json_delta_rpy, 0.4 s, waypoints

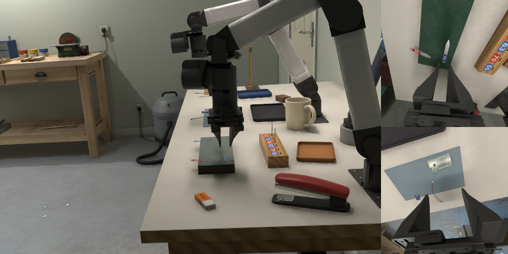R 398 -296 916, -5 3 -100, 6 100 2, 75. L 381 162 871, 1 -2 -100, -100 -6 -1, 22. Camera 392 1105 1184, 7 -96 -27, -100 -6 -7

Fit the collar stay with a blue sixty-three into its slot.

{"left": {"position": {"x": 0.6, "y": 0.6, "z": -11.5}, "rotation": {"roll": 0.7, "pitch": 0.0, "yaw": -0.1}}}
